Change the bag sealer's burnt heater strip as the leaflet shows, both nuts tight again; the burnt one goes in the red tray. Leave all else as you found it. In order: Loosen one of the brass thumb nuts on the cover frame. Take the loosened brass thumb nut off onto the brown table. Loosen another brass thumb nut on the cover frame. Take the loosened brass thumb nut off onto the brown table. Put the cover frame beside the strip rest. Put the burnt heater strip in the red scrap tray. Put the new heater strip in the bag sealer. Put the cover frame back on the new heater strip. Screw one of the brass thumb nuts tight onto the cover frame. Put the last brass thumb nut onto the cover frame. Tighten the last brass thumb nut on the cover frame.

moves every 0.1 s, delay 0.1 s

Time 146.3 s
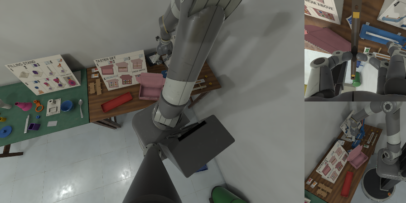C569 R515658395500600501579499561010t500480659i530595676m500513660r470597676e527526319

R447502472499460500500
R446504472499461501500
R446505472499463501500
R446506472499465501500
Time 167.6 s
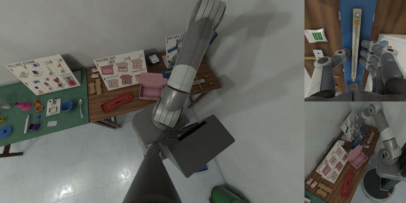C569 R558708419499600500473500596029t500473676i530525678m500525678r470525678e549561359

R499491499
hold
R500500501
hold
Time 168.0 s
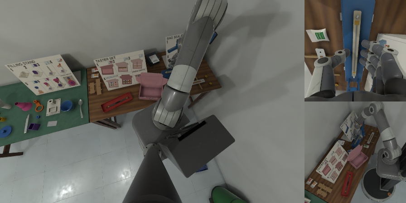C569 R558705419499600500473500596030t500473676i530525678m500526678r470525678e549559358

hold
hold
R500490499t500491500i500509500m500508500r500509500
R502480498t500489500i500511500m500511500r500511500
R507476495
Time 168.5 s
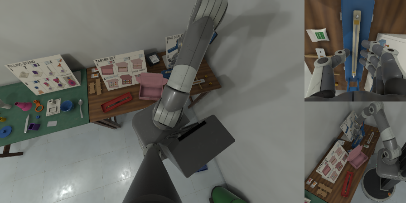C569 R558702419499600500473500596037t500469676i530530678m500529678r470529678e548556356

R514480491r500505500
R525491485
R534503479499500500500
R541511474
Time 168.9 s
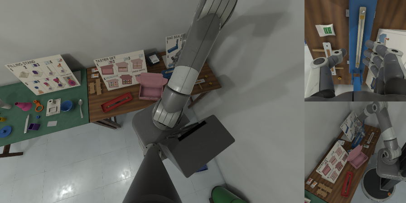C569 R567696414499600500473500596051t500462676i530536678m500536678r470536678e553552350

R544514471
R545515471
R545515471
R543516472500500499500
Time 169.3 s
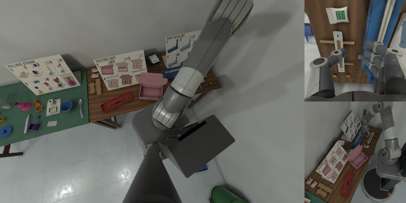C569 R586702401499600500473500596051t500462676i530536678m500536678r470536678e565555346

R539517475
R529522482
R518525489
R508523495
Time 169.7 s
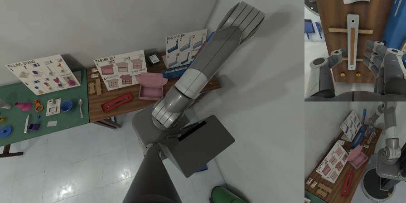C569 R601711392500600500473500596051t500462676i530536678m500536678r470536678e574562344

R502516498
R500508500
hold
hold
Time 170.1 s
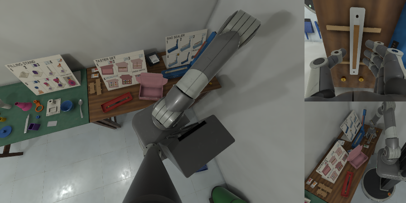C569 R603718391500600500473500596051t500462676i530536678m500536678r470536678e576565345

hold
R499507499
R499515499
R500516499
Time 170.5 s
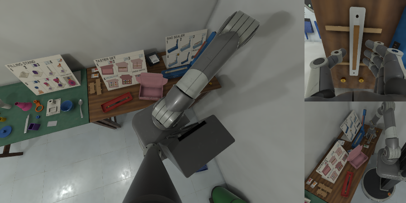C569 R602721391500600500473500596051t500462676i530536678m500536678r470536678e576567347

R500511499
R500505500
R500502500
hold
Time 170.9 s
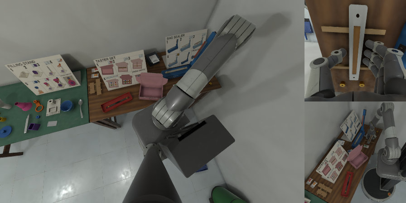C569 R602724391500600500473500596051t500462676i530536678m500536678r470536678e577570348

Rt500504500i500496500m500495500r500496500
Rt500507500i500494500m500493500r500494500
Rt500503500i500498500m500498500r500498500
Rt500502500i500497500m500497500r500497500
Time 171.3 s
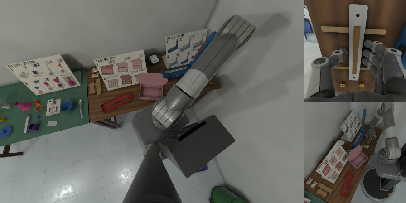C569 R602724391500600500473500596042t500466676i530532678m500531678r470532678e577570348

Rt500504500i500495500m500494500r500495500
Rm500494500
Rt500504500i500495500r500495500
Rt500501500i500499500m500499500r500499500
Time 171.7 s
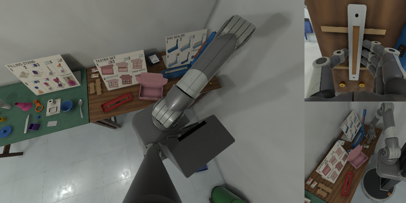C569 R602724391500600500473500596035t500469676i530527678m500527678r470528678e577570348

Rt500505499i500498499m500497499r500498499
Rt500509497i500496498m500494498r500496498
R500499500t500511497i500495499r500494499
R500495500t500511497i500494499m500493498r500494499
R500491500
R500487500t500511497m500493498r500494498
R500486499
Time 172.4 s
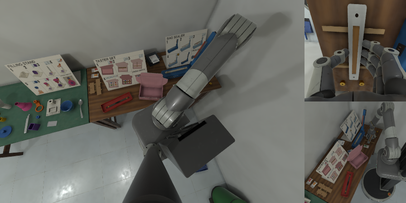C569 R602722391500600500473500596033t500470675i530527678m500527678r470527678e576567347

R500490500
hold
hold
hold
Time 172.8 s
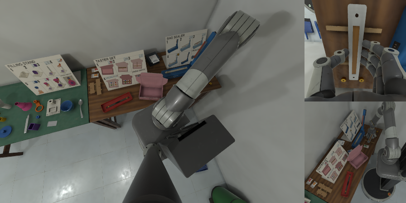C569 R603718391500600500473500596033t500470675i530527678m500527678r470527678e576566346

R497488500
R493477500
R482472501
R469474501
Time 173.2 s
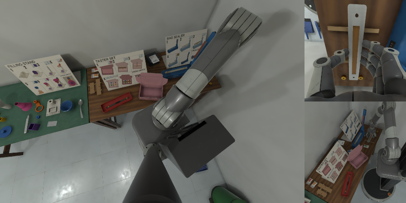C569 R600712391500600500473500596033t500470675i530527678m500527678r470527678e571559343

R457478505e475477498
R449483509500500500500
R449485515
R455485521
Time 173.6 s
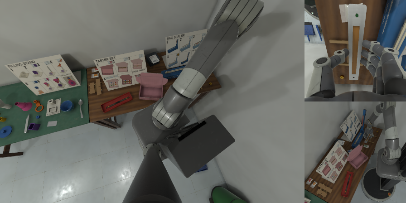C569 R580703394500600500473500596033t500470675i530527678m500527678r470527678e559550344

R462486529
R469487535
R474490539
R477494540
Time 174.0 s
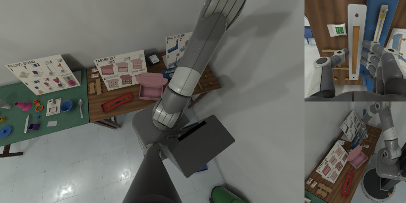C569 R564697408500600500473500596033t500470675i530527678m500527678r470527678e549550350

R484505530
R491516518
R497517508
R499512502
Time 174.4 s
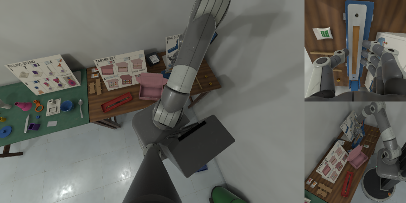C569 R558701419500600499473501596033t500470675i530527678m500527678r470527678e547557357

R500505499
hold
hold
R500499500
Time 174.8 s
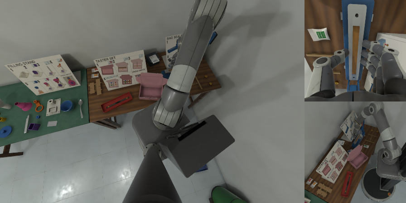C569 R558703419500600500473500596033t500470675i530527678m500527678r470527678e547558358

hold
R500501500
R500502500
R500502501
hold
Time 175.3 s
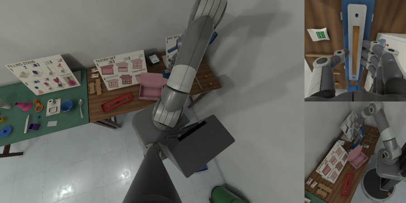C569 R558704419500600500473500596033t500470675i530527678m500527678r470527678e547558358

hold
R499500499
R500501499
hold
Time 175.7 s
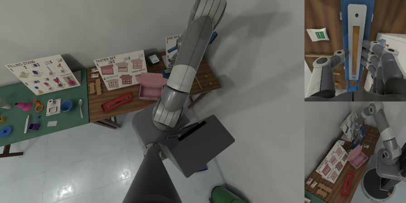C569 R558705420500600500473500596033t500470675i530527678m500527678r470527678e547559358

hold
R500500500
hold
R500500500
hold
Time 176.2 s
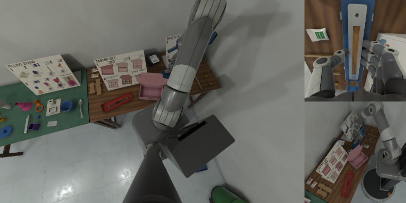C569 R558705420500600500473500596033t500470675i530527678m500527678r470527678e548559358

hold
hold
R500503500
R500506500
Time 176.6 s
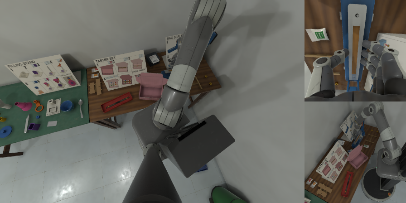C569 R558706420500600500473500596033t500470675i530527678m500527678r470527678e548559359

R500507500
R500507499t500508498i500496499m500495499r500496499
R499504499t500503500i500499500m500498500r500499500
Rt500499500i500501500m500501500r500501500
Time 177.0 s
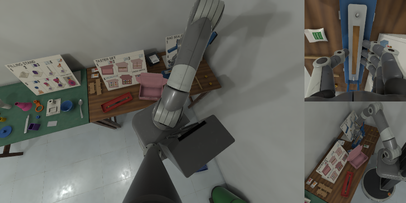C569 R558709420500600500473500596034t500470676i530527678m500527678r470527678e548561360

Rt500498500i500502500m500502500r500502500
Rt500497500i500503500m500503500r500503500
Rt500496500i500504500m500504500r500504500
Rt500494500i500506500m500507500r500506500
Rt500496500i500505500
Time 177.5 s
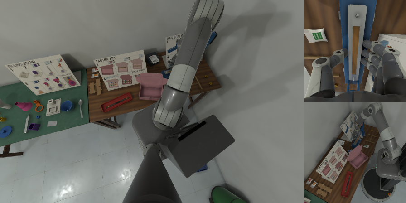C569 R558709420500600500473500596042t500466676i530531678m500531678r470531678e548561360

hold
R500500500500501500500t500499500
R500499500r500501500
R500491500
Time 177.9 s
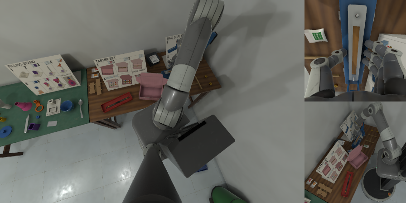C569 R558709420500600500474500597050t500463676i530535678m500536678r470535678e548561360

R500481500
R500478499
R500481500
R500489501
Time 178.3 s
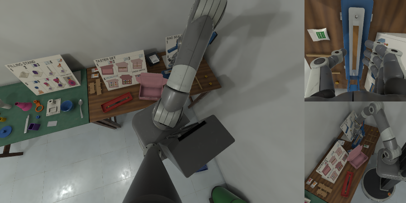C569 R558701419500600500474500597050t500463676i530535678m500536678r470535678e547556356

hold
hold
Rt500499500i500501500r500501500
Rt500491503i500513502m500508502r500512502
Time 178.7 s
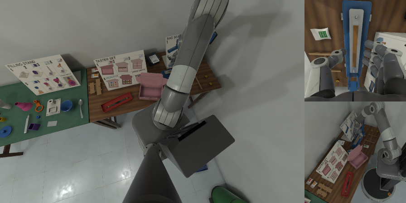C569 R558699420500600500474500597050t500463676i530535678m500536678r470536678e546555356

Rt500474505i500537503m500525504r500537503
Rt500457503i500570490m500540502r500561495
Rt500455498i500566483m500542498r500569481
Rt500467495i500544481m500531495r500552477
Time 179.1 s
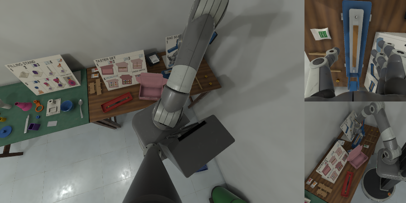C569 R558699420500600500474500597125t500425681i530599674m500574682r470595676e546555356

Ri500522486
Rt500491497i500512491r500512490
Rt500496498i500508494
R501499498t500502499i500505496m500496500
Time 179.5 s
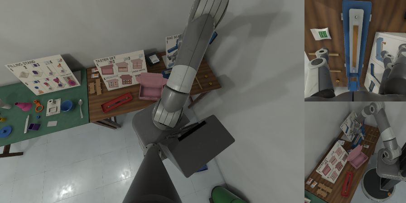C569 R558699420500600500474500597152t500408676i530622659m500590678r470624658e546555356

R505497492t500511499m500488500r500501499
R510495484500500499500t500511500m500488500
R516492474t500511500m500489500
R520490466500500499500t500508500m500489500
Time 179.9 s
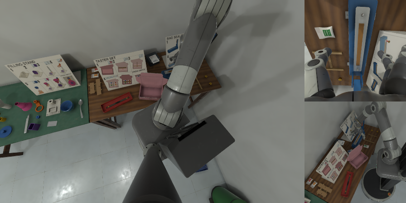C569 R562697412501600500474500597133t500420676i530625657m500576678r470625657e548551351

R525489461501500498500t500507500m500488500
R527488457t500506500m500489500
R527487456500500499500t500507499m500489500
R527487457500500498500t500507499m500488500
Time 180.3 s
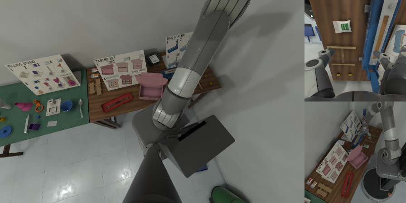C569 R574692394503600502474499596111t500428677i530625657m500562678r470625657e551542339

R526489461t500508499m500488500
R525491466499500498500t500509500m500488500
R526493472499500498500t500509500m500488500
R526494478500500498500t500509500m500488500
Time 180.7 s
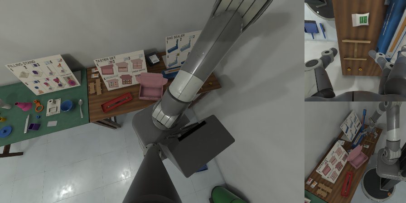C569 R584688380506600502473500596090t500436676i530625657m500550678r470625657e553538331

R527496484500500498500t500510500m500488500
R527498490500500498500t500510500m500488500
R528500496500500498500t500510500m500489500
R529502502500500497500t500511500m500495500e513507500
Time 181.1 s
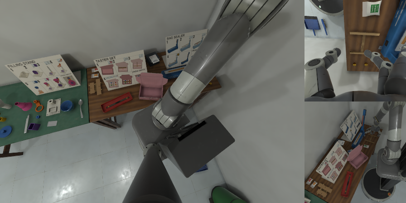C569 R598686374509600503473500596062t500448676i530625657m500534678r470625657e558537326

R529504509500500497500t500512500m500496500e514510505
R529506515501500498500t500512500
R530508522501500498500t500512500
R531510526501500497500t500501500m500497500
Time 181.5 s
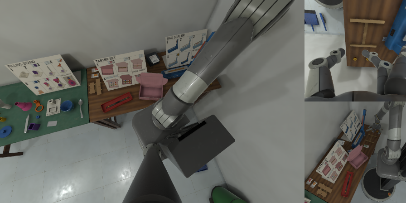C569 R612689380512599503473500596046t500461676i530625657m500530678r470625657e565543330

R532511532501500497500t500503499i500498502m500492498r500497503
R533512536t500505500i500499500m500501500r500500501
R534513537501500498500t500505500m500502500
R534514537501500497500t500505500i500501499m500504501r500501499
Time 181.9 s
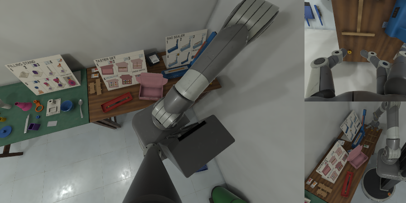C569 R626695395515599504473500596039t500465676i530621660m500528678r470624657e573556339

R530516533501500497500t500502499i500503497m500497499
R526519528501500497500t500502500i500505496m500501500
R521523523i500505496r500503498
R515527518502499498500
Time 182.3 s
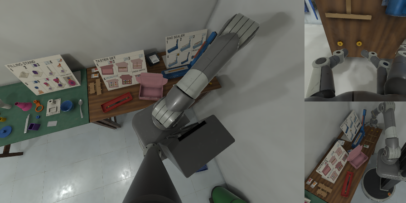C569 R639703408517598504474501596037t500468676i530624658m500528678r470623658e578571347

R510530511i500501499r500502498
R505529505501500498500i500501499r500501499
R501523502501500498500
R500516500
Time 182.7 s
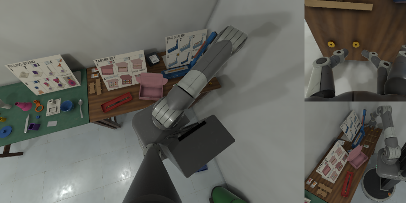C569 R641716412519598505473500596038t500468676i530624658m500529678r470625657e581582352

R500507499
hold
R499500500
hold
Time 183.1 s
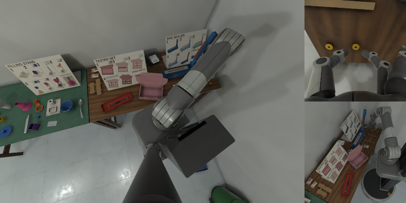C569 R642718412520598506473500596038t500468676i530624658m500529678r470625657e581583352

R500501500
R500508500
R499516501
R499517501
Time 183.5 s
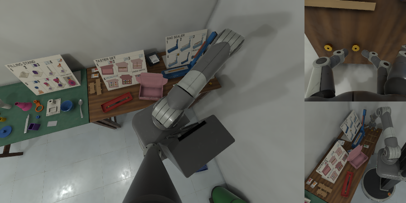C569 R641721412520598506473500596038t500468676i530624658m500529678r470625657e582586353

R500512500
R500506500
hold
hold
